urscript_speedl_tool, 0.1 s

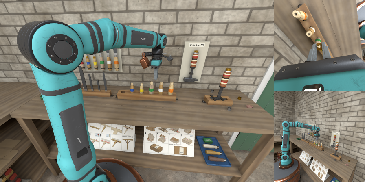R 123 322 758, 1 100 -1, -36 0 -93, 18. Camera 507, -1 49 87, 100 1 0

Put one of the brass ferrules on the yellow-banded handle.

speedl(in_tool([-0.203, -0.001, 0.054, 0.00, 0.00, 0.00]), a=5)
rq_move(254)
